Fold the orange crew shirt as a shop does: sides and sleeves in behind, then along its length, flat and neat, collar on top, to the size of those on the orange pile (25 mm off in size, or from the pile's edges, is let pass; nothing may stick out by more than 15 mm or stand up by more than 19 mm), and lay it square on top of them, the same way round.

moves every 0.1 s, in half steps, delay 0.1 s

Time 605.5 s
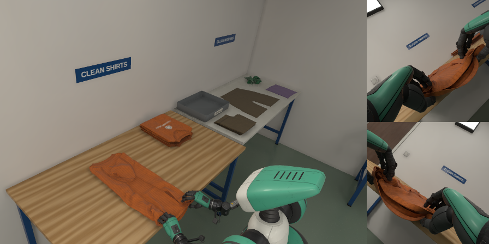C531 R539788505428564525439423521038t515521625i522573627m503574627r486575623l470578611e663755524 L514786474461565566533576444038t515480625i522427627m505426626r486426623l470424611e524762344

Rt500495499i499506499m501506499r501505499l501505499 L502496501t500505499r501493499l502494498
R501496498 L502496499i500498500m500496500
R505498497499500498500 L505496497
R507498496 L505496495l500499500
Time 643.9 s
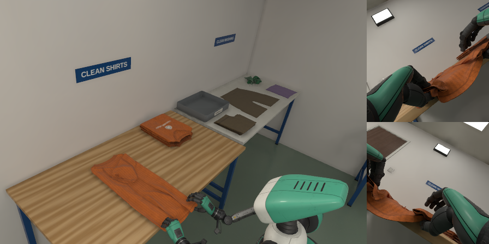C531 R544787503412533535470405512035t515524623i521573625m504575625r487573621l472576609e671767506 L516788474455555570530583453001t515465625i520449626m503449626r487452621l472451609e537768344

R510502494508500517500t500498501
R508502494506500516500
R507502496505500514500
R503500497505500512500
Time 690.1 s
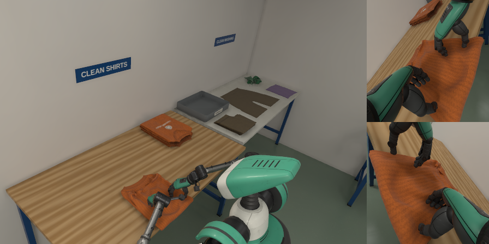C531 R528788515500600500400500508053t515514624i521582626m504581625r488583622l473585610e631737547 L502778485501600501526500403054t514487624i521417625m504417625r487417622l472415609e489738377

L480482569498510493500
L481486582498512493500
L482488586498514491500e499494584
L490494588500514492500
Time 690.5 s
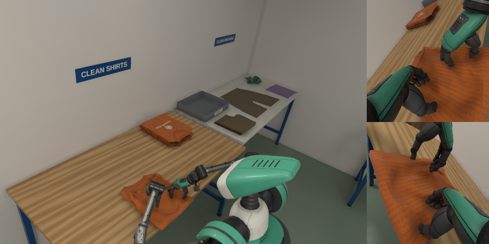C531 R528788516500600500400500508053t515514624i521582626m504581625r488583622l473585610e631737547 L498775499506600498518497402054t514487624i521417625m504417625r487417622l472415609e487739390

L493498589500514494500
L500504595500514494500
L504506598500514494500
L507508591500512494500
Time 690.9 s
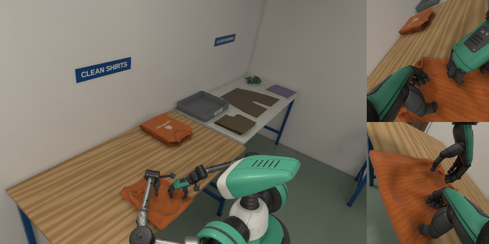C531 R528788516500600500400500508053t515514624i521582626m504581625r488583622l473585610e631737548 L498774518511599496507495400054t514487624i521417625m504417625r487417622l472415609e489738408

L508510574499510496500
R500500500 L505510551
L502510532500502500500
L500512516
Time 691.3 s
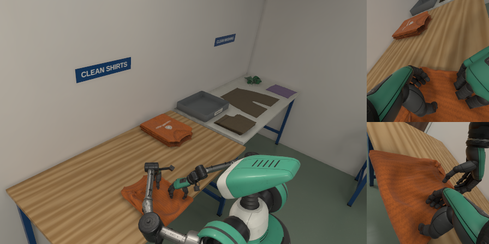C531 R528788516500600500400500508053t515514624i521582626m504581625r488583622l473585610e631737548 L499776531514599493501493400054t514487624i521417625m504417625r487417622l472415609e496737425

L501516511
L500518506
L501518504
L501518504
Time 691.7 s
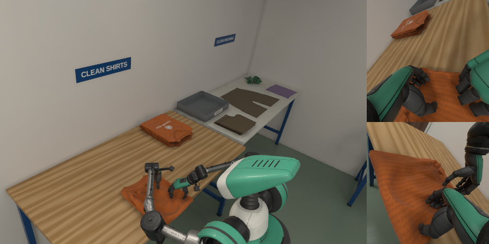C531 R528788516500600500400500508053t515514624i521582626m504581625r488583622l473585610e631737548 L500779533514599493501493400054t514487624i521417625m504417625r487417622l472415609e498738428

L499518502
L499518502
L500516500
L500510500
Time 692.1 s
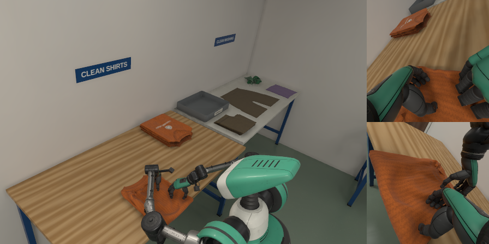C531 R528788516500600500400500508053t515514624i521582626m504581625r488583622l473585610e631737548 L500783534514599493501493400054t514487624i521417625m504417625r487417622l472415609e499739428

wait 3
L500500500
L500502500
hold
hold
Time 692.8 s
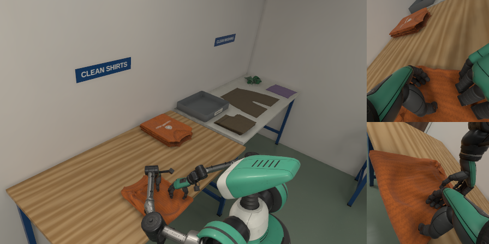C531 R528788516500600500400500508053t515514624i521582626m504581625r488583622l473585610e631737548 L500784534514599493501493400054t514487624i521417625m504417625r487417622l472415609e499740428

hold
B500497500
B500488500
B500475500
B500461500
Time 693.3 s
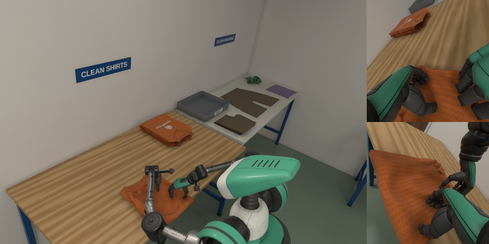C531 R528788516500600501400500508053t515514624i521583626m504582625r488583622l473585610e632737549 L500784535514599494501494400054t514487624i521417625m504417625r487417622l472415609e500740430

B500451499
B500445499
B500445500
B500449500
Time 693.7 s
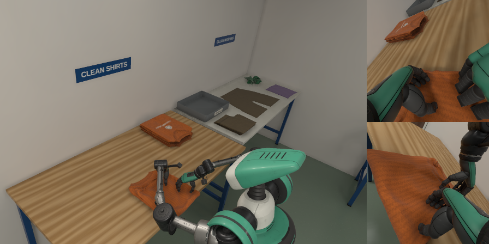C531 R541788531500600500400500508054t515514624i521583626m504583625r488583622l473585610e643737563 L513784550514599493501493400055t514487624i521417625m504417625r487417622l472415609e511740444

B500458500
B500470500
B500485500
hold
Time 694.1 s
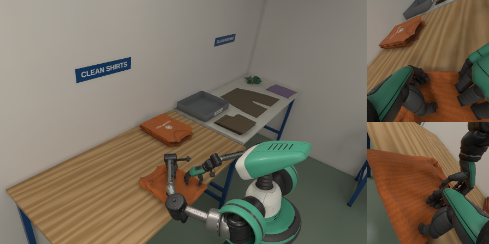C531 R552788545499600500400499508054t515514624i521583626m504583625r488583622l473585610e654737576 L524784563514599493501493400055t514487624i521417625m504417625r487417622l472415609e522740457

hold
hold
hold
hold
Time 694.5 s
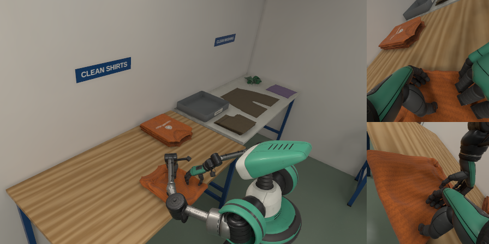C531 R552788545500600501400500508054t514513624i521583626m504582625r488583622l473585610e655737577 L524784563514599494501493400055t514487624i521417625m504417625r487417622l472415609e523740458

hold
hold
R500500500
hold
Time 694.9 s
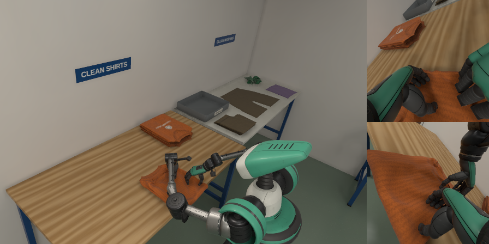C531 R552788545500600500400500508054t515513624i521583626m504582625r488583622l473585610e655737577 L524784564514599493501493400055t514487624i521417625m504417625r487417622l472415609e523740458

L500502500
hold
L500502500
hold
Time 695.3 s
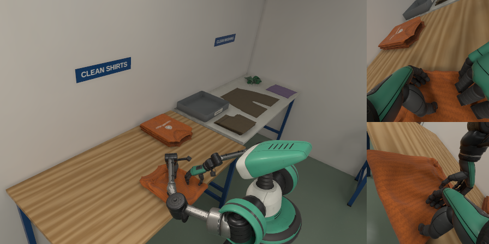C531 R552788546500600500400500508054t515513624i521583626m504582625r488583622l473585610e655737577 L524784564514599493501493400055t514487624i521417625m504417625r487417622l472415609e523740458

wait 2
B500499500
B500496500
R500500500 B500489500
B500480500
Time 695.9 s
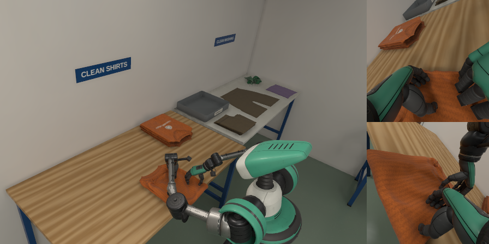C531 R552788546500600500400500508054t515513624i521583626m504583625r488583622l473585610e655737578 L524785564514599494501493400055t514487624i521417625m504417625r487417622l472415609e524740459

B500470500
B500462500
B500454501
B501448501
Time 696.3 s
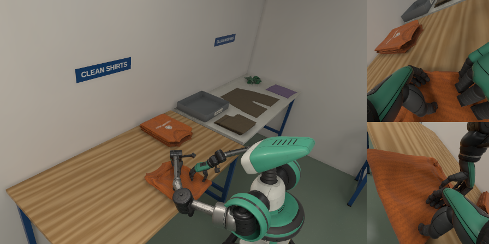C531 R561788556500600500400500508054t515513624i521583626m504583625r488583622l473585610e662737586 L533785574514599494501493400055t514487624i521417625m504417625r487417622l472415609e530740467

B501443501
B500439501
B500435501
B500432501
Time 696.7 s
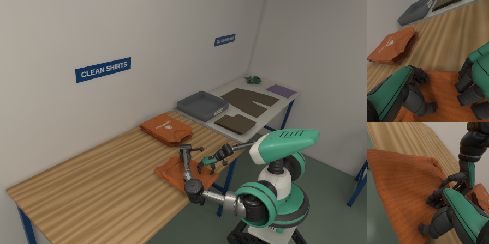C531 R575788574500600500400500507054t515514624i521583626m504583625r488583622l473585610e676737604 L547785592514599494501493400055t514487624i521417625m504417625r487417622l472415609e544740484

L502500501 B501432501
B501433501
B501435501
B500438501
